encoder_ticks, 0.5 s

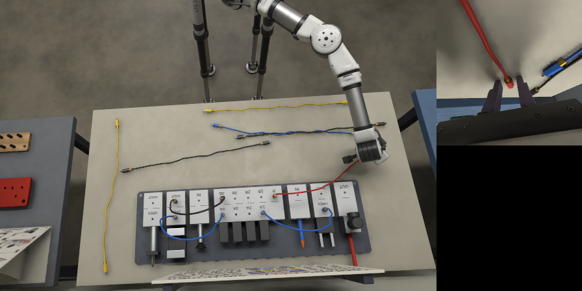R joints -52 93 121 45 98 85 63, 745 480 16, -31 49 -82, -84 -54 0, 28. Torso joints 619. Base. Camera 1089 -66 1110, -33 -3 -94, 5 100 -4
1452,3110,3429,2565,3158,3020,2762,28,619,0,0,2048

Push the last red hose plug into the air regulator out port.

1451,3110,3429,2567,3158,3017,2763,0,619,0,0,2048
